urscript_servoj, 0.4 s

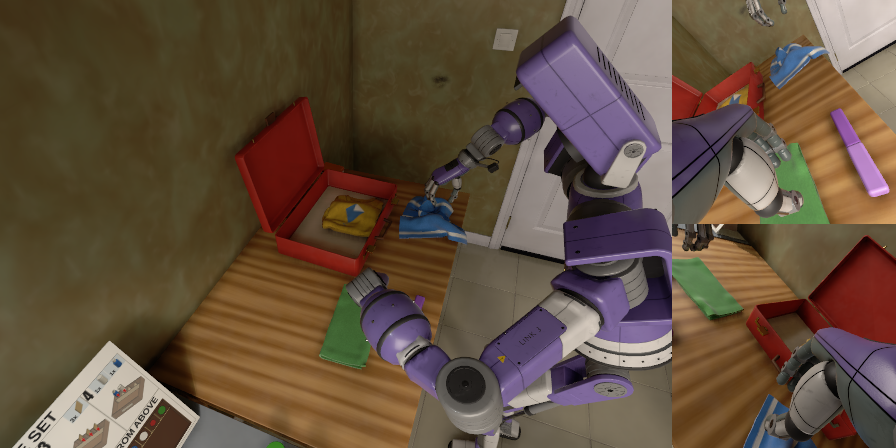R joints 29 94 -31 138 55 -41 37, 360 -263 204, 0 0 -100, 92 40 0, 37, tips 15 21 124, 21 72 125, 4 73 125, -12 73 121. L joints 78 54 -73 100 98 -57 -48, 448 144 144, 0 -1 -100, -13 99 -1, 36, tips 15 -21 124, 21 -72 125, 4 -72 125, -12 -73 121. Torso joints 484. Base. Camera 302 763 1009, 28 -68 -67, -94 -35 -3
servoj([0.5124, 1.6472, -0.5327, 2.4088, 0.9647, -0.7204, 0.6485]) # right
rq_move(157) # right
set_thumb([0.015, 0.021, 0.124]) # right
set_index([0.021, 0.072, 0.125]) # right
set_middle([0.004, 0.073, 0.125]) # right
set_ring([-0.012, 0.073, 0.121]) # right
servoj([1.3654, 0.9428, -1.2791, 1.7409, 1.7115, -0.9890, -0.8341]) # left
rq_move(158) # left
set_thumb([0.015, -0.021, 0.124]) # left
set_index([0.021, -0.072, 0.125]) # left
set_middle([0.004, -0.072, 0.125]) # left
set_ring([-0.012, -0.073, 0.121]) # left
set_torso([0.484])
set_base([0.000, 0.000, 0.0000])

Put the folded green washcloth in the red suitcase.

servoj([0.5136, 1.6544, -0.5354, 2.4203, 0.9555, -0.7201, 0.6629]) # right
set_index([0.021, 0.073, 0.125]) # right
servoj([1.3633, 0.9515, -1.2780, 1.7506, 1.7128, -0.9871, -0.8342]) # left
rq_move(157) # left
set_thumb([0.015, -0.020, 0.124]) # left
set_index([0.021, -0.073, 0.126]) # left
set_middle([0.004, -0.073, 0.125]) # left
set_base([0.082, -0.049, 0.0000])
